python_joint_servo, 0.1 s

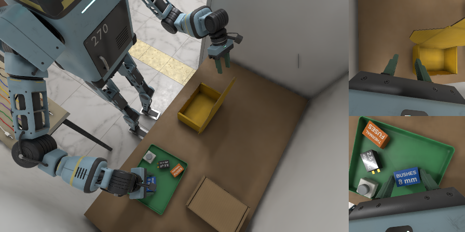R joints 29 54 -30 85 63 -64 -19, 470 -433 26, 30 17 -94, 50 -87 1, 68. L joints 39 11 -17 100 25 -96 6, 541 163 170, 44 -24 -87, -34 -94 9, 45. Torso joints 515. Base. Camera 608 -405 876, -21 33 -92, 89 46 -4
right.servo_j([0.506, 0.935, -0.519, 1.482, 1.093, -1.124, -0.324])
right.gripper.move(0.068)
left.servo_j([0.687, 0.192, -0.300, 1.743, 0.443, -1.676, 0.098])
left.gripper.move(0.045)
torso.move(0.515)
base.move(0.000, 0.000, 0.000)

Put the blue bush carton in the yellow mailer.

right.servo_j([0.505, 0.935, -0.519, 1.484, 1.092, -1.123, -0.323])
right.gripper.move(0.065)
left.servo_j([0.686, 0.192, -0.300, 1.742, 0.443, -1.675, 0.097])
